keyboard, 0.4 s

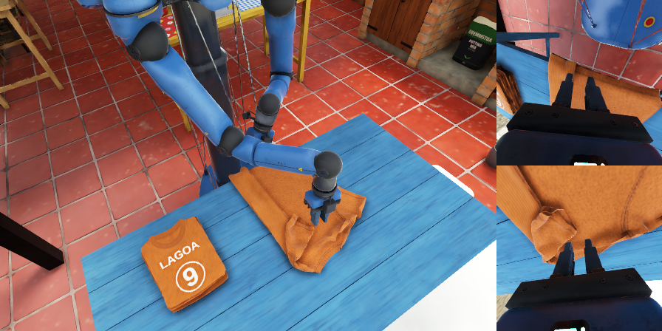R 165 817 413, -1 98 -20, 92 8 38, 23. L -40 835 695, -30 92 -26, 80 39 45, 26. Base. Camera 1676, -6 79 61, 100 7 0

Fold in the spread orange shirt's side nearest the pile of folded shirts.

R> d4 r7 w5 q8 L> d26 f1 w11 i2 l5
